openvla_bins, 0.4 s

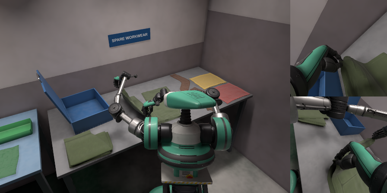R 16 138 1412, -5 87 49, -95 -20 24, 1, tips 13 40 124, 21 52 126, 5 59 124, -13 51 122, -28 53 109. L -229 -89 1691, -24 76 61, 43 64 -64, 0, tips 16 -41 124, 22 -55 125, 3 -47 126, -12 -47 122, -27 -49 110. Base. Camera 1003, -4 -84 -55

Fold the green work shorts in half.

128 128 128 128 128 128 0 128 128 128 128 128 128 128 128 128 128 128 128 128 128 128 128 128 128 128 128 128 0 128 128 128 128 128 128 128 128 128 128 128 128 128 128 128 151 97 99
